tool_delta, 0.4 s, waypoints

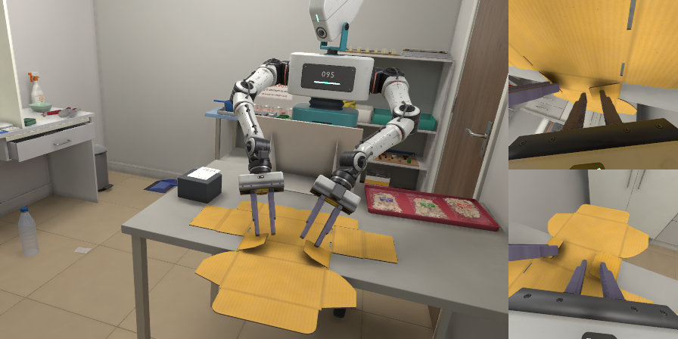R 60 491 889, 11 72 -69, -99 14 -1, 32. L 183 487 855, -48 69 -55, 88 38 -28, 32. Base. Camera 531, 2 33 94, 100 -6 0

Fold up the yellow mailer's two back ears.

R500499500499501503499 L498498499498500500499
